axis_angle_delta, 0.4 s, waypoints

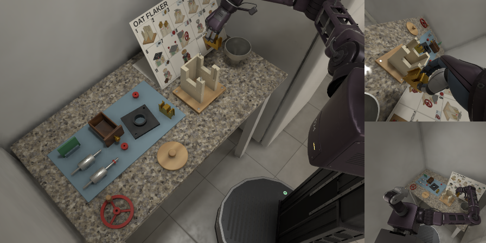R 452 -421 202, 17 -12 -98, 48 87 -3, 19, tips 12 23 104, 21 54 105, 6 55 105, -9 36 47, -18 35 43. Base. Camera 367 410 1001, 12 -48 -87, -97 -24 0

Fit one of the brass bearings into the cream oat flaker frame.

position: 0.2 1.8 1.5; rotation: 0.97 0.06 -0.23 0.2; gripper: 0.4; thumb: 0.1 1.8 -0.6; index: -0.1 -0.8 -0.2; middle: -0.1 -0.9 -0.4; ring: 0.0 -0.1 0.0; little: 0.0 0.0 0.0
base: 0.0 0.0 0.0
